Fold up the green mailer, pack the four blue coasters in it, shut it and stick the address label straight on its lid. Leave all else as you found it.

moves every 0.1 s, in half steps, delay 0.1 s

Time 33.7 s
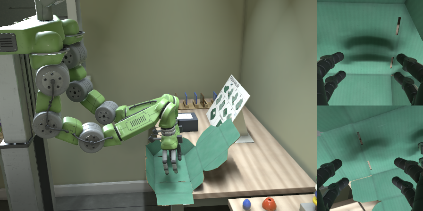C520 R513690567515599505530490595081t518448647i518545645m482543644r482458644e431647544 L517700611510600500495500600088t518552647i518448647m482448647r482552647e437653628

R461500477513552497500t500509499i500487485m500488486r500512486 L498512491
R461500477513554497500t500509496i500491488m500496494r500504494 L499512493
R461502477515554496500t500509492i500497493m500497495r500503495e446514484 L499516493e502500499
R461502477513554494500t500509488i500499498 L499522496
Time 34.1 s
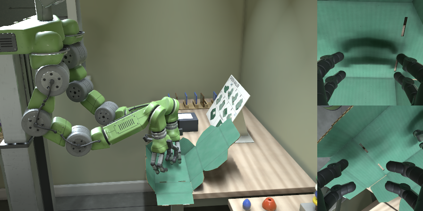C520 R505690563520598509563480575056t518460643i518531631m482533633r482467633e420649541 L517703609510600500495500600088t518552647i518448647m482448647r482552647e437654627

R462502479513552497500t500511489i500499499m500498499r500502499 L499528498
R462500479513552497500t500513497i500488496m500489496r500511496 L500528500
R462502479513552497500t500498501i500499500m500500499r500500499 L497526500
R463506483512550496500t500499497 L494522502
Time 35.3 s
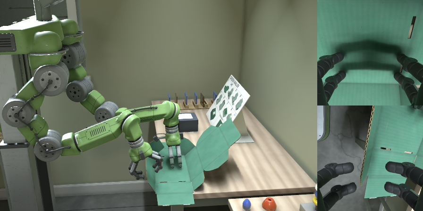C520 R489694556530595509591469527046t518469630i518531631m482530630r482470630e396650536 L517707609510599500496501600088t518552646i518448646m482448647r482552647e437654627

hold
hold
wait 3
R504502502
Li500501502
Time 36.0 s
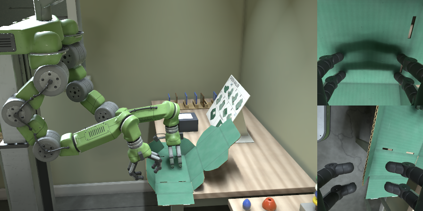C520 R488694556530595509591469527046t518469630i518531631m482530630r482470630e396650536 L517707609510599500495501600088t518552647i518448646m482448647r482552647e437654627

hold
hold
R506518501 Lt500498501
R511536501
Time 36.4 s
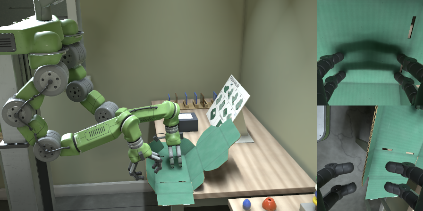C520 R489696556530595509591469527046t518469630i518531631m482531630r482470630e396650536 L517707609510599500496501600088t518552647i518448647m482448647r482552647e437654627

R517544502
R520538502500498500500
R535512505497488500500
R550484511496474498500 Lt500498500
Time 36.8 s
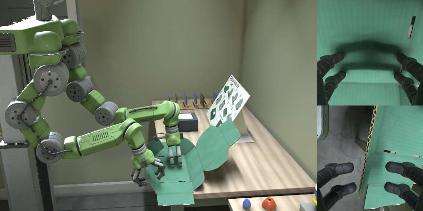C520 R492703556529595509591469528046t518469630i518531631m482531630r482469630e398652536 L517707609510599500496501600088t519552647i518448647m482448647r482552647e437654627

R559468522492460496500
R552470532491450495500
R541476547491442495500 Li500501501
R529480559492440493500
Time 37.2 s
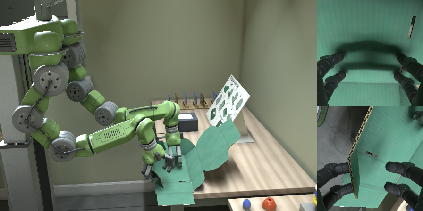C520 R503697562529595513574470560049t518467631i518531631m482531630r482468631e411652539 L518707609510599499496501600088t519552647i518448647m482448647r482552647e437654627

R518486570496452495500t500503499
R513486567500468497500t500505499 Li500500501
R525466534502484499500t500509498 Li500495501
R542446494504500499500t500512497 Li500489501
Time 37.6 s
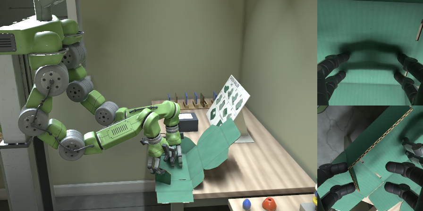C520 R506695572526595517556470578055t518460633i518531631m482531630r482468631e416652541 L518707609510599499495501600079t518553647i518458646m482448647r482552647e437654627

R551450471518528509500t500514496 Lt500496500i500487501
R548476467532554520500t500513496 Li500485501
R544500465542574530500t500501500 Li500485501
R542510466549584535500t500496501 Li500485500
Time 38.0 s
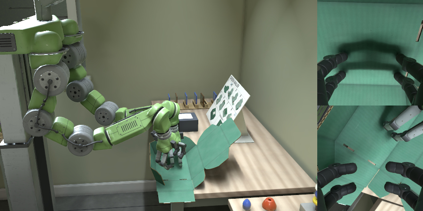C520 R515687568523594526574466557041t518474629i518531631m482531630r482469631e426648541 L518707609510599499495501600080t518550646i518454646m482448647r482552647e437654627

R540514467552590535500 Li500485500
R539516469552590535500t500497501 Lt500502500i500485499
R537516470552590535500 Li500485499
R539516471553590534500 Lt500504500i500485499
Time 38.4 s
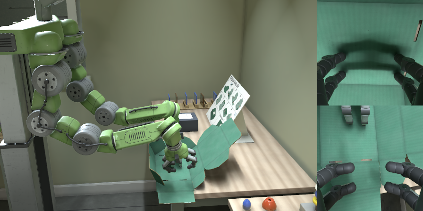C520 R524690561523585548597484482046t518470631i518531631m482531630r482469631e434644536 L518707609510599499496501600083t518548646i518449647m482448647r482552647e437654627

R539516471552590535500e502508483 Lt500505501i500486500
R537516470552590535500e496510485 Li500487500
R536516471552590535500e491510489 Lt500506501
R537518475549584532500e489508493 Lt500506500i500493499
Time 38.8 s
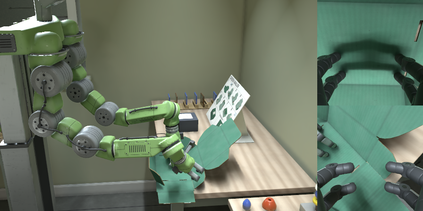C520 R532693556535574558572518433046t518469631i518531631m482531630r482469631e434645533 L518707609510599500496501600090t518549647i518442647m482448647r482552647e437654627

R537530485532556520500e505508496 Lt500506500i500496499
R539542497e525508495 Lt500501500i500501500m500504500r500496500e490508500
R541548503 Lt500495500i500510501m500510500r500489500
R538546508 Lt500490500i500517502m500517500r500483500
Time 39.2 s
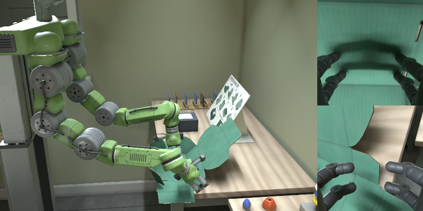C520 R540699553545568558544541420046t518469631i518531631m482531630r482469631e436647532 L518707608510599500495500600093t518550647i518441646m482449647r482551647e437654627

R522528524 Li500518502
R504510540 Lt500493501i500515502m500505500r500496500
R496500549 Lt500496500i500512501m500496500r500504500
R492496548 Lt500497500i500510501m500492500r500508500
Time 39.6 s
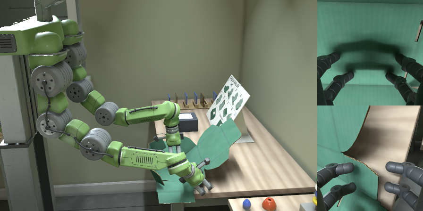C520 R544704559545568558544540419046t518469631i518531631m482531630r482469631e440647533 L518707608510599500495500600092t518550646i518442646m482462647r482538647e437654627

R478482533498500494500 Lt500499500i500509501m500491500r500508500
R460470517498502488500 Li500508501m500493500r500507500
R449466513498502488500 Lt500500501m500495500r500506500
R451468519500502490500 Lt500500501i500507502m500496500
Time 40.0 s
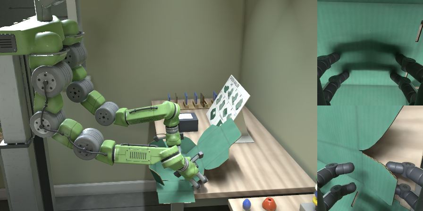C520 R537699564550566557545536418046t518469631i518531631m482532631r482469631e430649536 L518707608510599500496500600092t518550646i518442646m482453647r482547647e437654627

R458472531 Lt500500501r500503500
R466474543499500498500 Li500506502
R476480553497500503500 Lt500501500i500505501m500498500r500502500
R487488560498500504500
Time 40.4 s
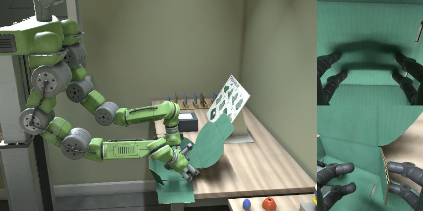C520 R530694572551566555545534418047t518469631i518532631m482532631r482469631e421649538 L518707608510599500496500600092t518550646i518442646m482451647r482550647e437654627

R499498562499500506500
R507504559499500506500
R506504539i500498500
hold
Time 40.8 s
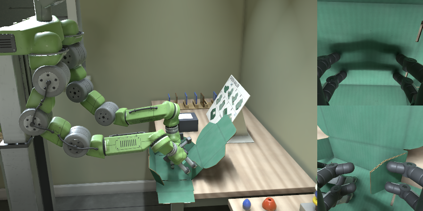C520 R530694582549568555544535417047t518469631i518532631m482531631r482469631e423648540 L518707608510599500495500600092t518551646i518442646m482450647r482550647e437654627

R500502503501500502500i500498500
Ri500498499
hold
R502500496
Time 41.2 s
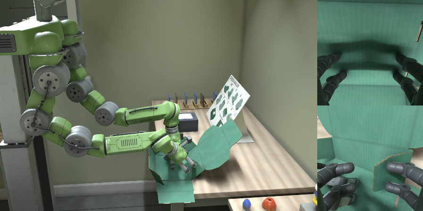C520 R530694582549568555544536417045t518469631i518530630m482531631r482469631e423648540 L518707608510599500495500600092t518551646i518442645m482450647r482550647e437654627

R511498466499500506500i500499500
R524502431500500513500
R536514411500498510500
R545526412504498505500i500501501
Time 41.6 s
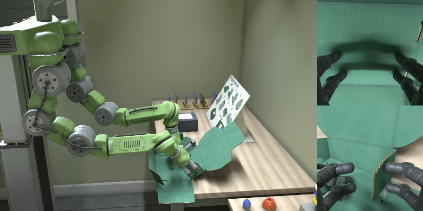C520 R535695571545570556542538418044t518469631i518530630m482531631r482469631e430646538 L518707608510599500495500600092t518550646i518442645m482450647r482550647e437654627

R557514431513498497500
R569490452523500494500
R579468470532500489500i500501500
R585454480538502487500
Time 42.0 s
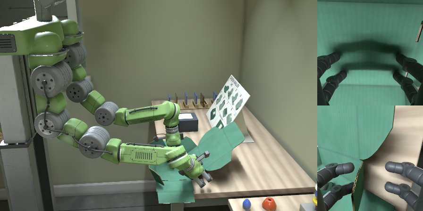C520 R548694560546559566545549425045t518469631i518530631m482531631r482469631e444645532 L518707608510599500495500600092t518551646i518442645m482450647r482550647e437654627

R586450489541502487500
R577454500538502487500
R547470526524502491500
R514486553
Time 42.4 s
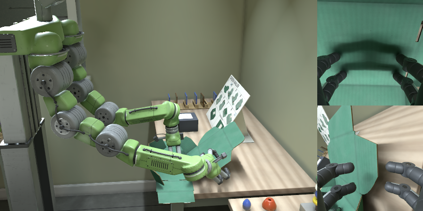C520 R563685560551537578549563439046t518469631i518531631m482531631r482469631e459640527 L518707608510599500496500600092t518551646i518442645m482450647r482550647e437654627

R489496563499494496500
R476496553496484488500
R457492530495466478500
R441488507492452471500
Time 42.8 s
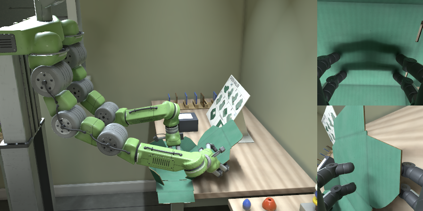C520 R558684570544535583560557444046t518469631i518531631m482531631r482469631e457642530 L518707608510599500495500600092t518550646i518442645m482450647r482550647e437654627

R434486494491444466500
R432488493489442465500
R431490491487438462500
R433492490485436456500
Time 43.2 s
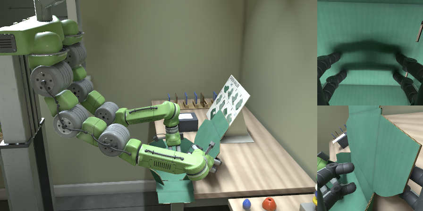C520 R544681569518534593589535470046t518469631i518532631m482531631r482469631e460640527 L518707608510599500495500600092t518551646i518442645m482450647r482550647e437654627

R433494487484434451500i500499500
R437496486482436453500
R460498489488458469500
R483498495494480487500
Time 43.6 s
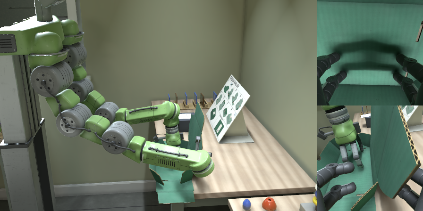C520 R532681566493542591600504506046t518469631i518532631m482531631r482469631e463637526 L518707608510599500495500600092t518551646i518442645m482450647r482550647e437654627

R496500501
hold
Ri500498499
hold
R498500504
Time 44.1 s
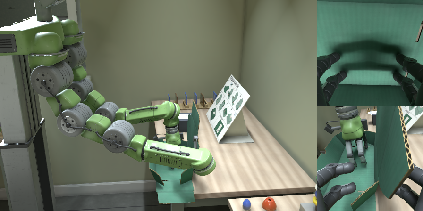C520 R532681566491542590600503508046t518469631i518531631m482531631r482469631e464636526 L518707608510599500496500600092t518551646i518442645m482450647r482550647e437654627

hold
R497498503
Ri500499500
hold
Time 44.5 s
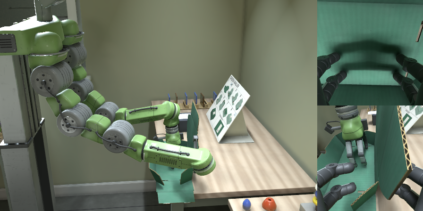C520 R531681566491542590600503508046t518469631i518531630m482531631r482469631e464637526 L518707608510599500496500600092t518551646i518442645m482450647r482550647e437654627

R500500503
Rt500497501i500503502m500503502r500497502
Rt500484507i500520510m500519510r500481510
Rt500458507i500546509m500546509r500454509
Rt500441498i500562498m500562498r500438498
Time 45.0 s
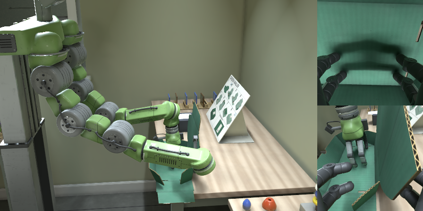C520 R531681566491542590600503508081t518453638i518550640m482549640r482451640e464637526 L518707608510599500495500600092t518551646i518442645m482450647r482550647e437654627

Rt500449490i500553488m500553488r500447488
Rt500469489i500531488m500531487r500469487
Rt500487493i500512493
hold
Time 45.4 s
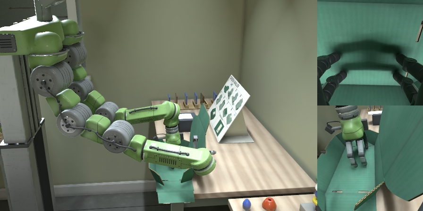C520 R531681566491542590600503508126t518401628i518603629m482602629r482398629e464636526 L518707608510599500496500600092t518551646i518442645m482450647r482550647e437654627

hold
R480510491496494501500
R462522482492486499500
R455534482490482498500
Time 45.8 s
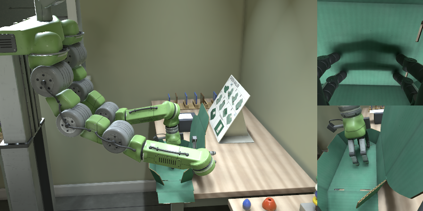C520 R528683564487545589599503512126t518399627i518603628m482603628r482397628e462637525 L518707608510599500496500600092t518551646i518442645m482450647r482550647e437654627

R464540491489482496500
R473548501488486494500i500499500
R480554511487488493500
R480554516488490492500
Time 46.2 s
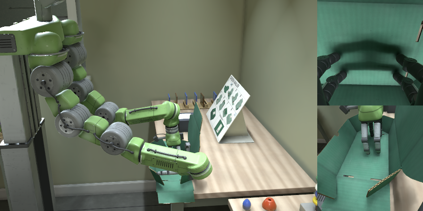C520 R522692563480552583597501522126t518399627i518601630m482603628r482395627e461639526 L518707608510599500496500600092t518551646i518443645m482450647r482550647e437654627

R477552516488494492500
R470556517490498488500r500507506
R465562518491500482500i500503497r500511509
R472558520493504475500i500503498r500512510
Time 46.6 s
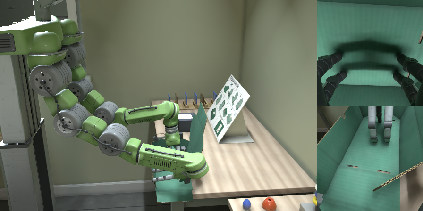C520 R516701564478561576596502526126t522397626i518600630m482603628r482394625e457644529 L517707609511599500495501600090t518554646i518448646m482450647r482551647e437654627

R481544518490508472500t497502501r500510507
R488534523491516473500t495503502
R496512527494526479500t496504502
R498500530496534488500r500502501
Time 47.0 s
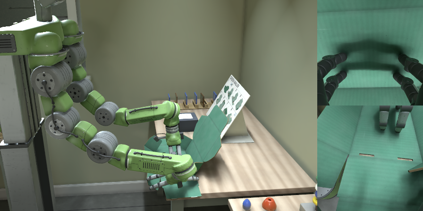C520 R513708567490569572598492520126t519397626i518603628m482603628r482402631e444652533 L518707609511599499495501600083t518555646i518455646m482450647r482551647e437654627

R501494530498534494500
R506490523496524501500t498504501r500499499
R509488514494514505500t499503501i500496502m500497502r500505502
R511488507492510509500t500501501i500490506m500490506r500509506
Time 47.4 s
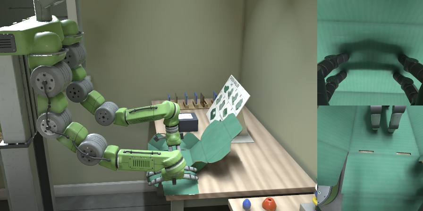C520 R513707570499572570600494508126t518399627i518602629m482602629r482404633e438653535 L518707609511599499495501600081t518554646i518457646m482450647r482551647e437654627

R508486504493508511500t501500500i500487508m500487508r500513508
R507484502496506511500i500487508m500487508r500513509
R503484500496506511500i500488509m500488508r500512508
R503482500496506511500i500488508m500488508e511496501 Le492504499
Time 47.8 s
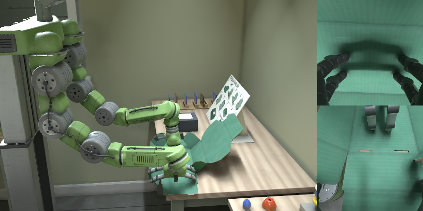C520 R514705569494574567600502507126t519401628i518587638m482587638r482409637e441651535 L518707609510599499496501600081t518554646i518457645m482450647r482551647e437654627

R501484502496506511500i500488508m500489508r500509506
R501488502i500486506m500489506r500513508
R503494503498504504500i500488504m500488504r500515508
Ri500495502m500493502r500517507
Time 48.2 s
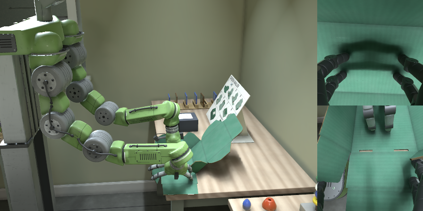C520 R514703568491576565600507506126t519400627i518572646m482574646r482415641e443650535 L518707609510599499496501600080t518554646i518457645m482450647r482551647e437654627

Ri500496500m500496501r500517506
R502498506502504499500t500502502i500498501m500498501r500507503
Rt500505504i500491502m500492503r500511505
Rt500505504i500492503m500491503r500512506
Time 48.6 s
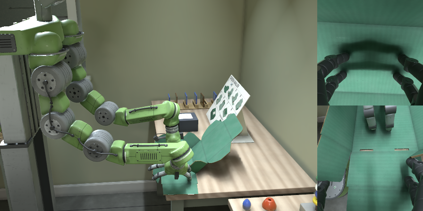C520 R514703568490576564600507506126t519401628i518569647m482570647r482418642e443650535 L518707609510599499496501600080t518554646i518458645m482450647r482551647e437654627

Rm500492502
Rt500504503i500494501m500492501r500516507
Rt500504503i500495500r500516507
Rt500504503i500496499m500496500
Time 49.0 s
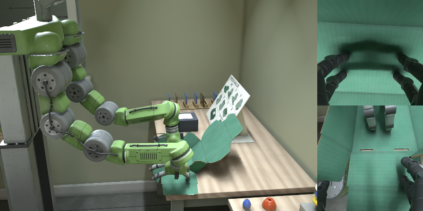C520 R514703568490576564600507507126t519405632i518560650m482561649r482418643e443650535 L518707609510599499496501600080t518554646i518458645m482450647r482551647e437654627

R502506509t500505504m500497499
R502512509t500507505i500498498m500497498r500517505
R501518507i500500499r500516505
R501520507t500507505i500501499m500499500r500515505
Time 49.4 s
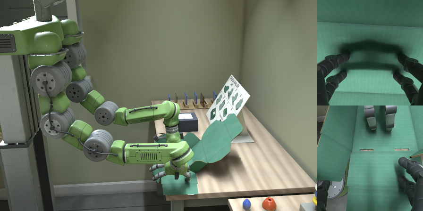C520 R514703568491576565600506507126t519409636i518556648m482558647r482427646e443650535 L518707609511599499496501600080t518554646i518458645m482450647r482551647e437654627

R498520507t500513509i500508500m500506501r500510502
Ri500491499m500492500r500512500
Ri500490499r500509500
Ri500490499m500492499r500505499
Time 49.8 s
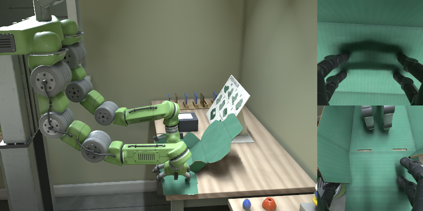C520 R514704568494576565600503505115t519420644i518552648m482557646r482442648e441651535 L518707609511599500495501600080t518553646i518457645m482450647r482551647e437654627

Rm500493500
Rt500501500
hold
Ri500501500m500494502r500499500
R491502495t500501501i500503500m500496502r500498500 L494490502
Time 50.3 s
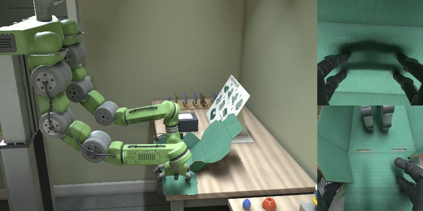C520 R514704569495576565600503505111t519422644i518549647m482556645r482443647e441651535 L518707609510599500495501600080t518553646i518457645m482450647r482551647e437654627

R487486484t500506502i500509500m500503502r500495500 L495448507
R488470463t500511502i500515499m500509501r500493499 L502408509i500496500
R492456442t500511502i500507499m500503500r500500499 L503392513i500499500m500498500r500501500
R502458436496500501500t500512501i500501500m500499500r500503500 L505406532502496493500
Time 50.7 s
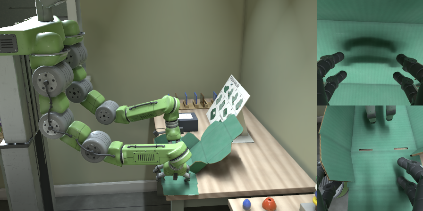C520 R513702565493576565600506504114t519427646i518557647m482559647r482439647e440650534 L518698610510599500495500600087t518552646i518448647m482450647r482551647e437652627

R520466445489502496500t500510501i500497500 L514428558504490486500t500501500
R549478468477504488500i500494501m500495501r500506501 L525456588506484479500
R578488491465506482500t499500500i500501500m500500499r500501500 L535476610507478474500
R593494507457506478500t499500500i500499500m500498500r500502500 L537488622508476468500
